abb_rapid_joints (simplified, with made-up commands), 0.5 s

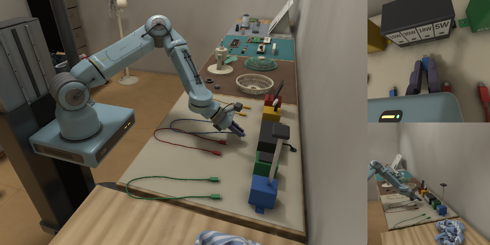R joints -57 65 -58 113 -15 -41 -95, 664 145 43, 81 1 -59, 1 -100 0, 13. Torso joints 468. Base. Camera 718 -631 608, -28 78 -56, 95 32 -2
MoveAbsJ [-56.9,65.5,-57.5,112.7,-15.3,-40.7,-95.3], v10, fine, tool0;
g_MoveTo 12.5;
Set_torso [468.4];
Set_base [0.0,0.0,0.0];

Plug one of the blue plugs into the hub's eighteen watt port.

MoveAbsJ [-52.8,66.5,-56.2,106.9,-18.4,-38.0,-94.2], v80, fine, tool0;
g_MoveTo 0.3;
Set_base [0.0,-0.1,0.0];
